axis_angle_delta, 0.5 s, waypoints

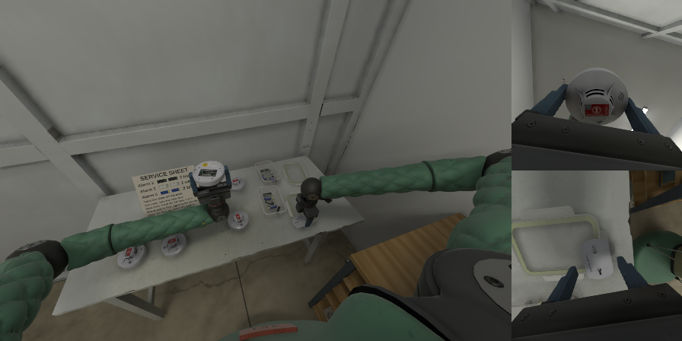R 506 -373 49, 3 -4 -100, -100 -1 -3, 72. L 569 -2 378, 0 0 100, 0 100 0, 99. Base. Head -17 42. Camera 142 -28 758, 70 -22 -68, -29 -96 0

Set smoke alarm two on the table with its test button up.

right position: 0.0 0.0 -2.6; rotation: -0.01 -1.00 0.09 0.2
left position: 0.0 0.0 0.1; gripper: 8.9
base: 0.0 0.0 0.0
head: 0.1 0.0
